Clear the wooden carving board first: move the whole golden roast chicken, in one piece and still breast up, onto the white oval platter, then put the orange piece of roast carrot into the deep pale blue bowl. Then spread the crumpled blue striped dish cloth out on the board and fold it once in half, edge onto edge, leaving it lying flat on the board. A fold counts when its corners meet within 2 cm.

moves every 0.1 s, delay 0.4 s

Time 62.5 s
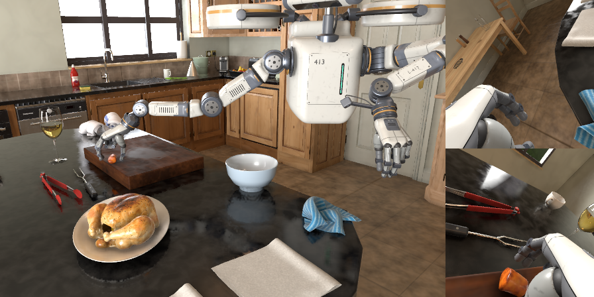C518 R390610575488599499401488495058t514510624i524583625m506583626r490540567l479539560e488563582 L605590478499600500498500600029t515475624i523431625m507431625r490460566l479461560e666511512

Ri500495500m500495500
Rt500505500i500495500m500494500
Ri500495500m500494500
Rt500505500i500495500m500494500
Rt500505500i500495500m500494500
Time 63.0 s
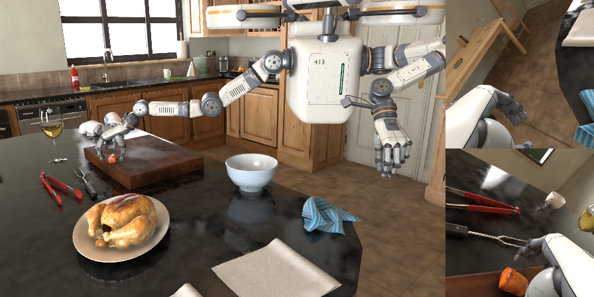C518 R391610575488599499401488495052t515512624i524579625m506579626r490540567l479539560e488563582 L605590478499600500498500600029t515475624i523431625m507431625r490460566l479461560e666511512

Rt500505500i500495500m500494500
Rt500505500i500495500m500494500
Rt500505500i500495500m500494500
Rt500506500i500495500m500494500
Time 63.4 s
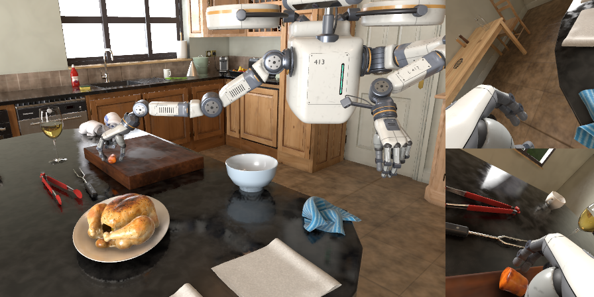C518 R391610575488599499401488495042t515515625i524572625m506571626r490540567l479539560e488563582 L605590478499600500498500600029t515475624i523431625m507431625r490460566l479461560e666511512

Rt500506500i500495500m500494500
Rt500506500i500495500m500494500
Rt500502499i500495500m500499499
Ri500495500
